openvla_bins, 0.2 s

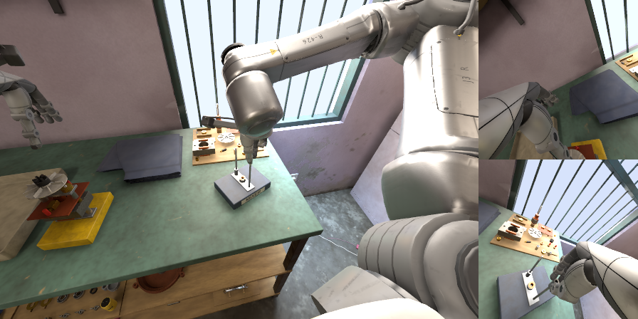R 32 -11 511, -1 73 69, 22 -67 71, 4, tips 17 39 134, 26 59 135, 7 60 135, -11 46 60. L -446 -72 419, 0 76 65, 46 58 -67, 104, tips 9 10 133, 25 -112 135, 6 -113 135, -11 -113 131. Base. Head -27 41. Camera 496, 0 -76 -65

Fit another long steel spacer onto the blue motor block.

128 143 141 128 128 128 0 128 128 128 128 128 128 128 128 128 128 128 128 128 128 128 128 128 128 255 128 128 128 128 128 128 128 128 128 128 128 128 128 128 128 128 128
